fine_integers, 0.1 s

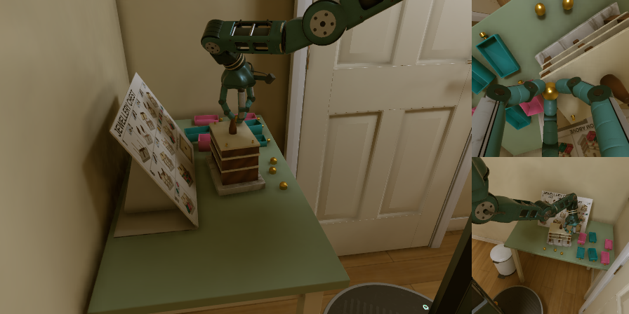R 593 -54 953, 0 0 -100, 45 89 0, 17, tips 0 -16 152, 14 8 152, -15 8 152. Base. Camera 255 797 1331, 33 -81 -49, -93 -37 -1
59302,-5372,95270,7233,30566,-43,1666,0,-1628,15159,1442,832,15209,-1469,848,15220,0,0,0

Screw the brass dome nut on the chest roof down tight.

59300,-5480,95397,4616,31120,74,1842,0,-1732,15113,1549,886,15160,-1535,879,15199,31,0,-2
